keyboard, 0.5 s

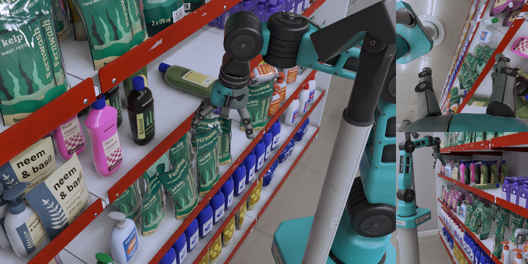R 53 595 725, -14 99 1, -98 -14 14, 106, tips 0 -64 122, 19 62 123, 0 62 123, -19 62 123. Camera 1188, 0 64 77, 100 0 0

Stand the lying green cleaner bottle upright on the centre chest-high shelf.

> a16 f35 w124 k2 e32 j13
